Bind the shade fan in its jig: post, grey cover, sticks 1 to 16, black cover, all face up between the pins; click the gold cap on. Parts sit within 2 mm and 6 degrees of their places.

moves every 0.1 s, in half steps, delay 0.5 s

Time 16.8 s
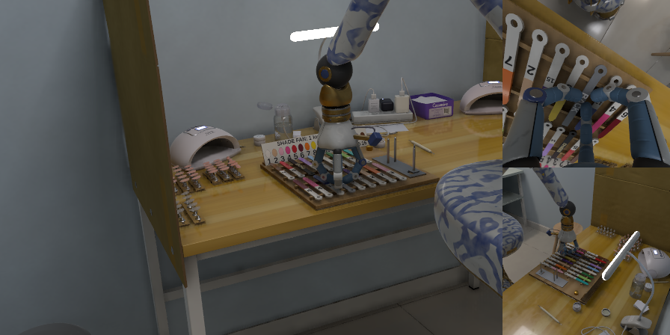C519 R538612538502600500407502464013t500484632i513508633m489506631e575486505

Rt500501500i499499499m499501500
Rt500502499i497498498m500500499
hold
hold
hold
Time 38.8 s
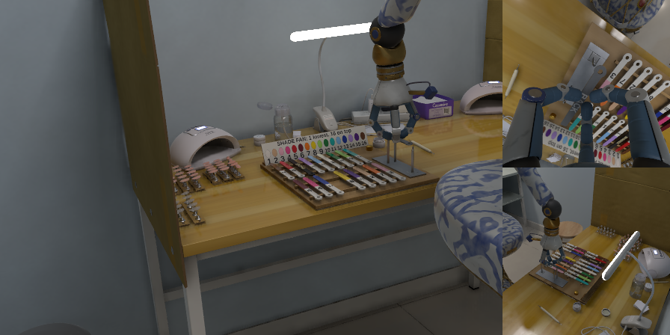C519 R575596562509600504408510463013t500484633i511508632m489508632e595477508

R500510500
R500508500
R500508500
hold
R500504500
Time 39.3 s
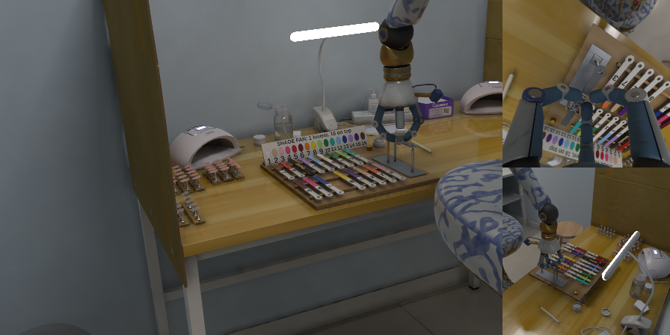C519 R577599563504600500407503463013t500484633i511508632m489508632e598478511

hold
R500502500
hold
hold
R501494498510500502500
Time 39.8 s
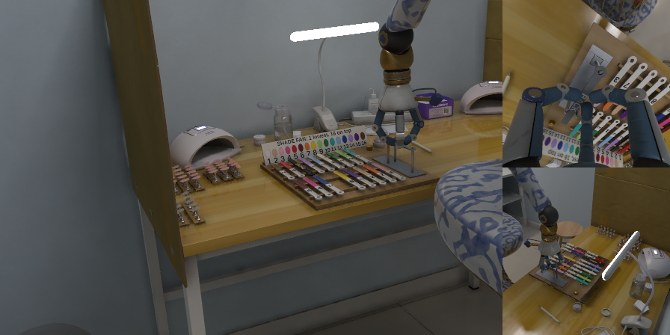C519 R577600563504600500407503463013t500484633i510508632m489508632e598479512

R502490496519500506500
R502494496515500505500
hold
R499504502
R500504500
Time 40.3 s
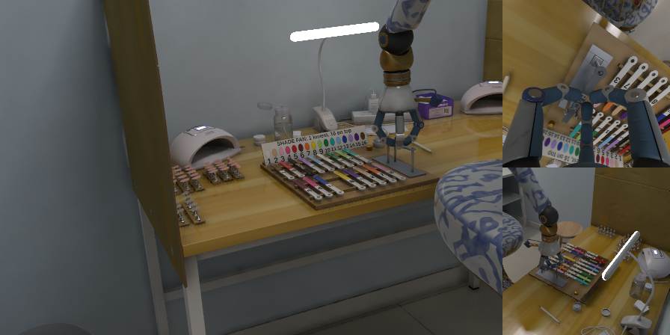C519 R577600563503600502407504463012t500484633i510508632m489508632e598478511

hold
hold
hold
R500516500
R500534500503500499500
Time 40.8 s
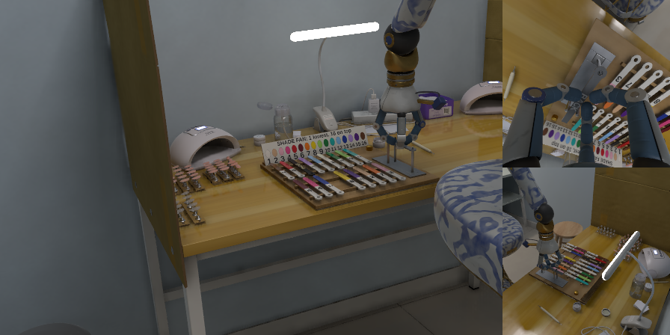C519 R577600563501600509407504464012t500484633i510508632m489508632e598476508

R500548500
R501552498
R503544499
R500530500t500502499
R500514500t500501500i500499500m500499500
R500504500t500499500i501500500m499500500
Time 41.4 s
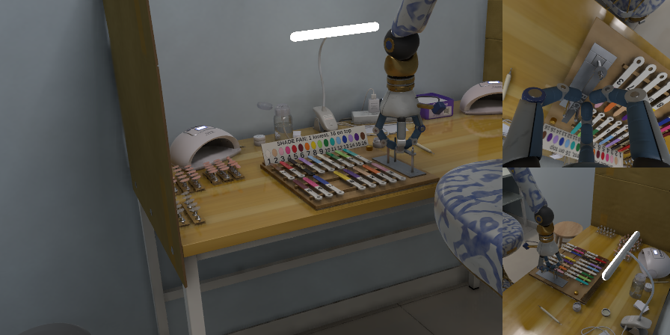C519 R577605563502599510407505464012t500484633i510508632m489508632e596479512

Rt500498500i502501500m499501500
Rt500497500m498501500
Ri502501500m498501500
Rt500499500i502501501m498501500
Ri502501501
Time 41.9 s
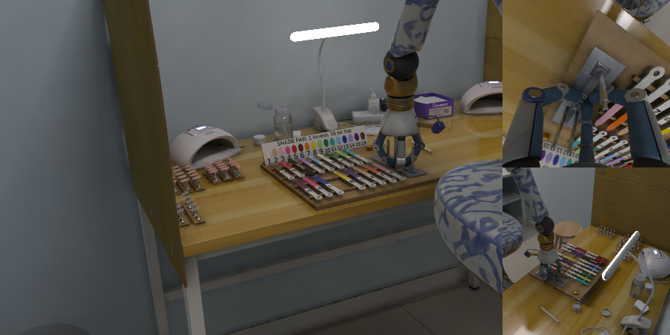C519 R577613563502599510407505464013t500484633i510508632m489508632e594483516

Ri502501501
hold
Ri502501501
hold
Ri502502501
hold
R500494500
R496486498i502501501
R476478494498500499500
R452472490496500500500i501499500m499500500
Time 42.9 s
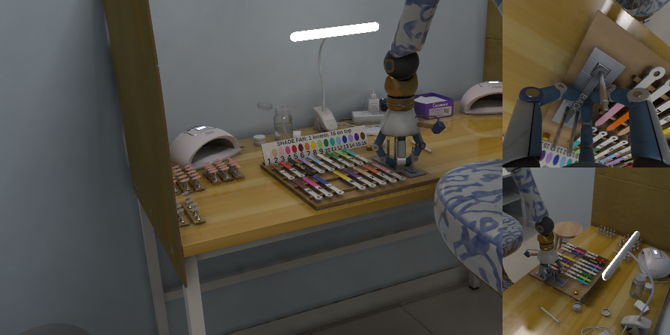C519 R577613563502599510407505464018t500481633i513509632m486509632e594483516

R426470494496500500500t500501500e469500480
R409470504496500500500m499500501
R399480517494500499500
R401492532494500499500
R408504547495500502500
R416514553495500502500
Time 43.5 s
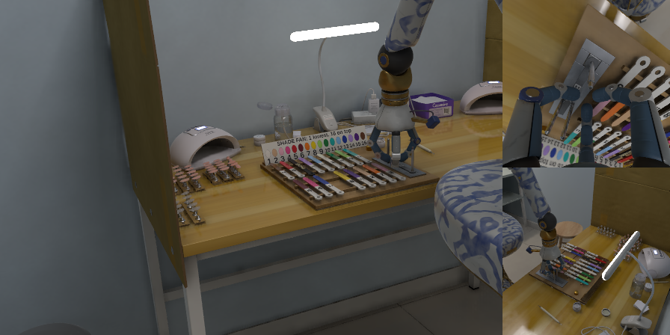C519 R570608561502600508407505464020t500481633i515510632m486509632e591481512

R438522547495502502500
R461524535
R482516521499500502500
hold
hold
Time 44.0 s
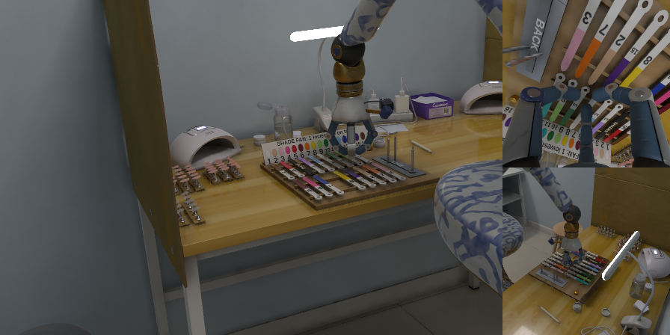C519 R545605569502600503407503464020t500482633i515509632m485509633e580492518

hold
R500506500
R502512501
R503512499
R503510499
